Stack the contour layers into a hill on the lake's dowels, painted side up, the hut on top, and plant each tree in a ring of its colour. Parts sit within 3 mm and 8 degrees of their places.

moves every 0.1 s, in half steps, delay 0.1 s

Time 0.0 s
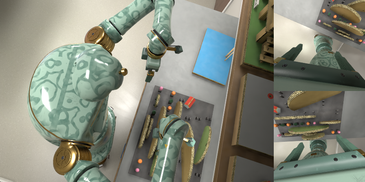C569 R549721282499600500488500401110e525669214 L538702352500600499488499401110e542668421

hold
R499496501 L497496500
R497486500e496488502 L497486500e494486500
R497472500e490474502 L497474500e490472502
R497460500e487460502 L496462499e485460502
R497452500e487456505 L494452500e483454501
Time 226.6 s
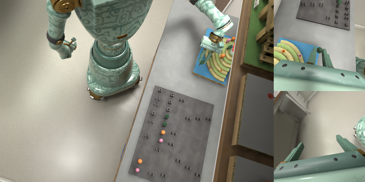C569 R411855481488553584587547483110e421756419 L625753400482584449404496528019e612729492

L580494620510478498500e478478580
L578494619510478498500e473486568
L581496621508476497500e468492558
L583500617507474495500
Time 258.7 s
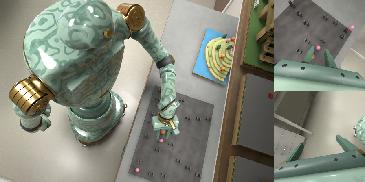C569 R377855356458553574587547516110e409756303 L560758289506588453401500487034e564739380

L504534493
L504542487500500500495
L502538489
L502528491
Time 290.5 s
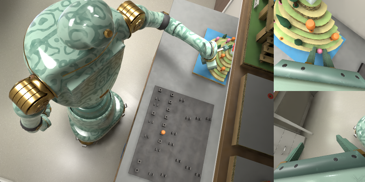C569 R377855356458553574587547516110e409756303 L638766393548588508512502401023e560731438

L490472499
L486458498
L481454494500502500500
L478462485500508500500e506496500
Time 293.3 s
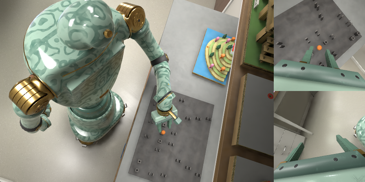C569 R377855356458553574587547516110e409756303 L564758299518588457408500462041e558745386

hold
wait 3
L499508499
L500518494500500500494
L502532491
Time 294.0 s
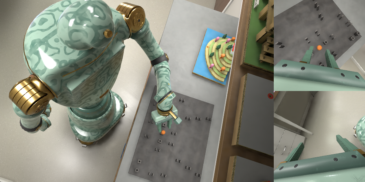C569 R377855356458553574587547516110e409756303 L564760299518588457408500462040e558745386

L504540487499500499495
L504538490
L502524491
L501512496500500500500
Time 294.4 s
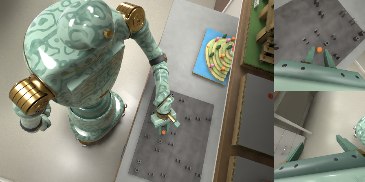C569 R377856356458553574587547516110e409756303 L564767297518588456408500462030e556746387

hold
hold
L500498500500500500488
hold
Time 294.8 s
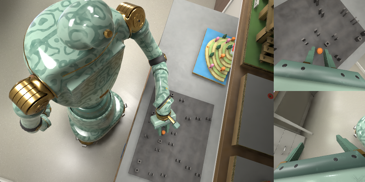C569 R377855356458553574587547516110e409756303 L564768296518588457408500462029e556746387

hold
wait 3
L500490500
L499480501
L499464501
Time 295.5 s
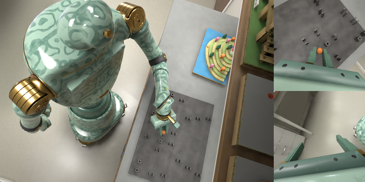C569 R377855356458553574587547516110e409756303 L564767296518588457408500462020e556746386

L501454501
L512456511497496500500
L521464525496492502500
L540472545497486503500
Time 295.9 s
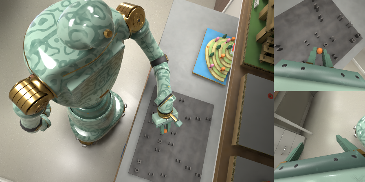C569 R377856356458553574587547516110e409756303 L567757298519587456409499459020e559744386

L556480563497482503500
L571490582500478503500e518494571
L579496597500476503500e515490584
L581502607502474504500e514484594
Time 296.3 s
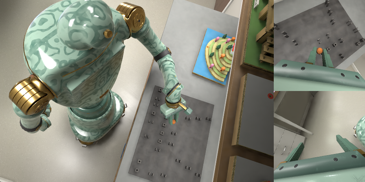C569 R377856356458553574587547516110e409756303 L581755314524588458416497446020e563743400

L581504613502472504500e510478599
L577506614503472503500e502474598
L573504616504474501500e497472595
L570506622504474501500e491468595
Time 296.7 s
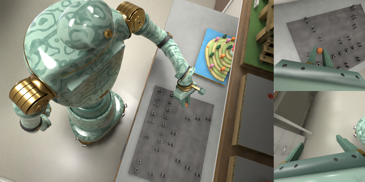C569 R377855356458553574587547516110e409756303 L595756335529589464427496432020e564738421

L569506623504472501500e484468591
L563506623504472501500e476468582
L559508625506472500500e470472573
L555508629507472498500e463478564
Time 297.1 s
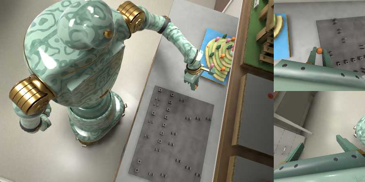C569 R377855356458553574587547516110e409756302 L611757365535590473443497418020e559731439

L551506631507472498500e460484555
L548506631506472500500e456492544
L545506631506472500500e456498536
L542502631504474498500e457502526
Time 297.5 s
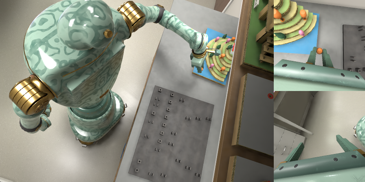C569 R377856356458553574587547516110e409756302 L620758389539591482458500409020e550729449

L542500634503474497500e463504520
L545500626500474497500e472506512
L547500611498476496500
L546500589498480496500
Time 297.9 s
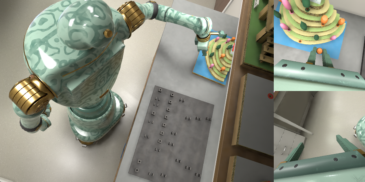C569 R377855356458553574587547516110e409756302 L630757418543590491477501403020e544729452

L541500568498484496500
L532500545498488496500
L521500525500492497500
L509500511
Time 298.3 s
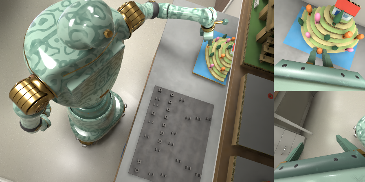C569 R377855356458553574587547516110e409756302 L637757428546589493485500401020e546729452

L503500503500498500500
hold
hold
hold
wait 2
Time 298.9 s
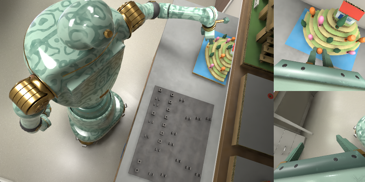C569 R377855356458553574587547516110e409756302 L637757429546589494486500401020e546729452

L500508497501500499500
L498518496503500500500
L498522496503500500500
L499522499
L500520500
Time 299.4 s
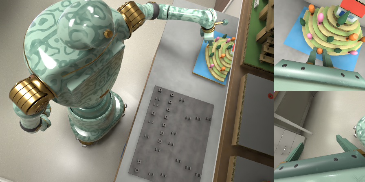C569 R377855356458553574587547516110e409756302 L637762428546588495486502401020e545730451

L501518501
L500516500
L500514500
L500508500
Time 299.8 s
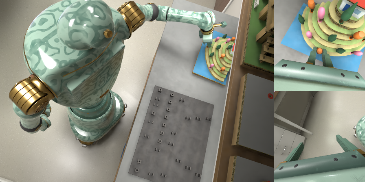C569 R377855356458553574587547516110e409756302 L637765428546588495486502401020e544732450

hold
hold
L500500500500500500507
hold
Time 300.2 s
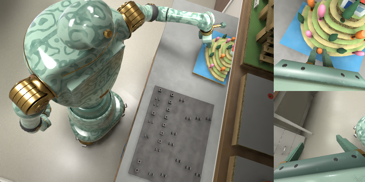C569 R377855356458553574587547516110e409756302 L637766428546588495486502401027e544732450

hold
hold
L497496500
L494488500
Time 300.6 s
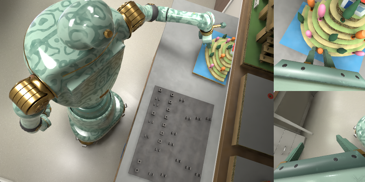C569 R377855356458553574587547516110e409756302 L637766428546588495486502401027e544732450

L492474500
L486456501
L479438502500500500525
L473420508e501476520
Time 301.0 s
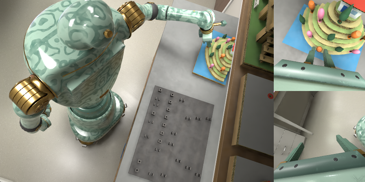C569 R377855356458553574587547516110e409756302 L635759428547588495486502401032e544729453

L471408511499500501513
L471404511
L473414508
L478426507
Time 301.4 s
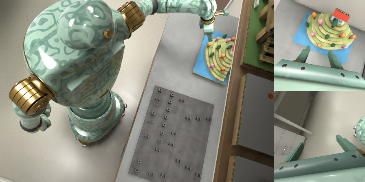C569 R377855356458553574587547516110e409756302 L630740430547588495487501401060e544722458

L485446505501500501500
L489466503
L493482502
hold
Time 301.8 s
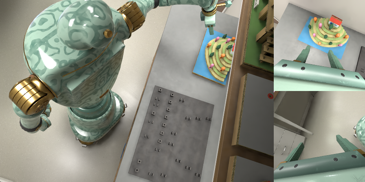C569 R377855356458553574587547516110e409756302 L627730431546588495487502401060e545717461

hold
hold
hold
hold
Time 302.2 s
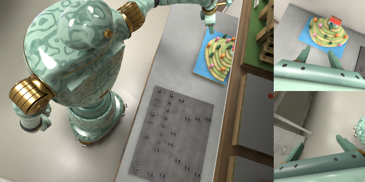C569 R377855356458553574587547516110e409756302 L627729431546589495487502401060e545717461

hold
hold
hold
hold
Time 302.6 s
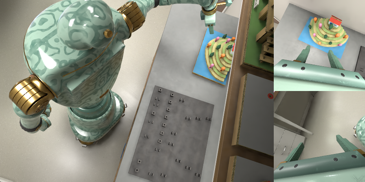C569 R377855356458553574587547516110e409756302 L627729431546589495487502401060e545717461

hold
